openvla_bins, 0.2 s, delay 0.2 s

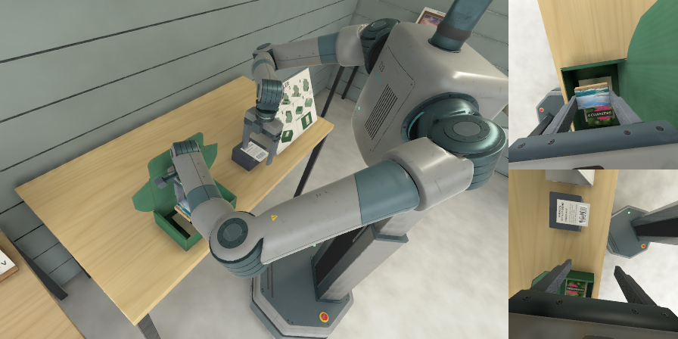R 10 -60 1006, -14 67 72, 77 54 -35, 104. L -223 130 930, -14 67 73, -77 -54 35, 74. Base. Camera 910, 14 -67 -73

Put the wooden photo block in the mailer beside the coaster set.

128 128 128 128 128 128 207 125 142 144 128 128 128 126 128 128 128
